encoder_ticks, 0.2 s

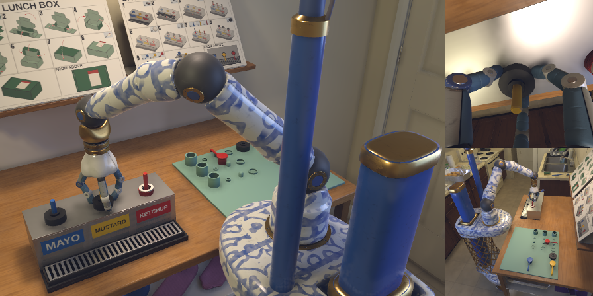R joints -78 41 -45 93 33 60 159, 395 369 127, 0 1 -100, -72 -70 0, 47, tips 0 -34 147, 26 13 146, -22 22 145. Torso joints 577. Base. Camera -550 630 790, 73 -49 -47, -54 -84 2
1156,2516,1537,3105,2423,2728,3860,47,0,-34,147,26,13,146,-22,22,145,577,0,0,2048

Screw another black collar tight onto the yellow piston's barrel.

1157,2518,1537,3103,2423,2728,3862,50,0,-35,147,29,11,146,-25,23,146,577,0,0,2048
